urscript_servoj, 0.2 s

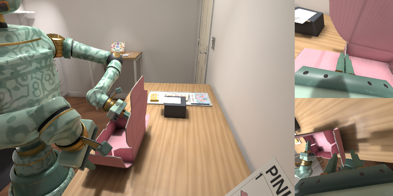R joints 78 48 -73 87 130 -92 56, 522 -205 118, -5 49 -87, 8 -87 -49, 40. L joints 79 31 -111 114 32 -102 141, 530 122 50, 87 5 -49, 6 -100 0, 2. Torso joints 331. Base. Camera 790 -547 474, -26 88 -40, 96 28 -3
servoj([1.3669, 0.8381, -1.2704, 1.5129, 2.2754, -1.6119, 0.9828]) # right
rq_move(161) # right
servoj([1.3785, 0.5366, -1.9399, 1.9887, 0.5671, -1.7726, 2.4682]) # left
rq_move(250) # left
set_torso([0.331])
set_base([0.000, 0.000, 0.0000])

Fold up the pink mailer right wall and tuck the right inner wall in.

servoj([1.2222, 0.8497, -1.1876, 1.3699, 2.3864, -1.5500, 0.7206]) # right
rq_move(143) # right
servoj([1.3636, 0.5317, -1.9587, 1.9683, 0.5191, -1.7593, 2.4846]) # left
rq_move(255) # left
set_base([0.000, 0.000, -0.0001])
